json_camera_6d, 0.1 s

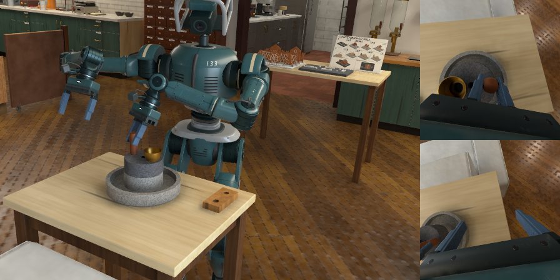R -465 -91 1505, -27 96 -9, -88 -20 44, 109. L -256 1 1453, -42 91 1, -62 -29 73, 27. Base. Camera 676, 5 -94 -34
{"right": {"position": [-0.465, -0.091, 1.505], "rotation": [-0.402, -0.196, -0.895, -0.876, -0.203, 0.438], "gripper": 0.109}, "left": {"position": [-0.256, 0.001, 1.453], "rotation": [-0.667, -0.302, -0.681, -0.617, -0.288, 0.732], "gripper": 0.027}, "base": [0.000, 0.000, 0.000]}

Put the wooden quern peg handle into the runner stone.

{"right": {"position": [-0.465, -0.091, 1.505], "rotation": [-0.402, -0.196, -0.894, -0.876, -0.202, 0.438], "gripper": 0.109}, "left": {"position": [-0.256, 0.001, 1.453], "rotation": [-0.668, -0.301, -0.681, -0.617, -0.288, 0.732], "gripper": 0.046}, "base": [0.000, 0.000, 0.000]}
